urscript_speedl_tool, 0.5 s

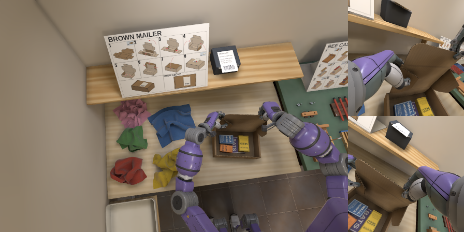R 400 927 312, 0 100 0, -1 0 100, 0, tips 15 41 124, 21 54 125, 4 53 125, -13 53 121. L 257 1026 310, 81 59 -4, -5 0 -100, 14, tips 14 -36 122, 21 -63 124, 4 -66 124, -13 -65 122. Base. Camera 1216, -1 95 32, 100 1 0

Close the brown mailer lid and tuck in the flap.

speedl(in_tool([0.000, 0.000, 0.000, 0.00, 0.00, 0.00]), a=5) # right
rq_move(255) # right
set_thumb([0.000, 0.000, 0.000]) # right
set_index([0.000, 0.000, 0.000]) # right
set_middle([0.000, 0.000, 0.000]) # right
set_ring([0.000, 0.000, 0.000]) # right
speedl(in_tool([0.001, -0.003, 0.005, 0.03, 0.00, -0.02]), a=5) # left
rq_move(255) # left
set_thumb([0.001, -0.018, -0.005]) # left
set_index([0.000, 0.016, -0.004]) # left
set_middle([0.000, 0.010, -0.002]) # left
set_ring([0.000, 0.007, 0.000]) # left
set_base([0.000, 0.000, 0.000])
